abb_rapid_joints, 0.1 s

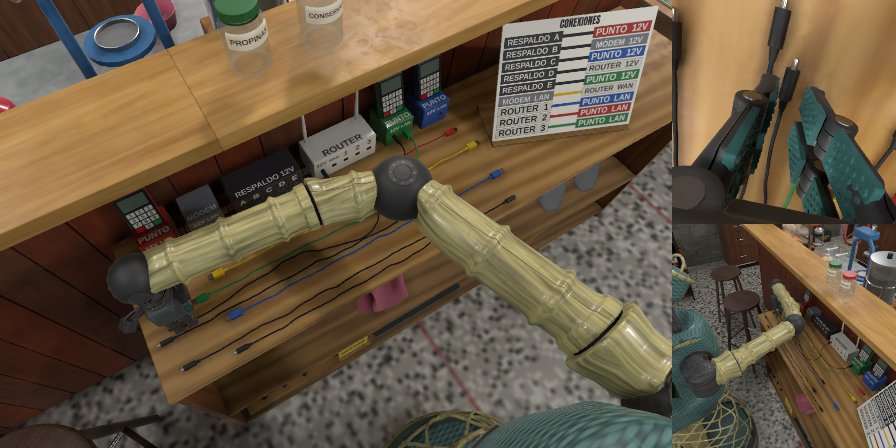R joints 91 -5 86 72 -87 -87 -5, 731 317 40, 0 -1 -100, 99 -15 0, 20. Torso joints 523. Base. Camera 293 189 958, 40 -26 -88, -59 -81 -3
MoveAbsJ [91.4,-5.0,85.8,71.9,-87.3,-86.6,-4.7], vmax, fine, tool0;
g_MoveTo 19.6;
Set_torso [523.1];
Set_base [0.0,0.0,0.0];

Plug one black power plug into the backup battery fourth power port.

MoveAbsJ [90.1,-4.9,85.8,72.0,-88.6,-86.3,-4.8], vmax, fine, tool0;
Set_base [0.1,0.0,0.0];
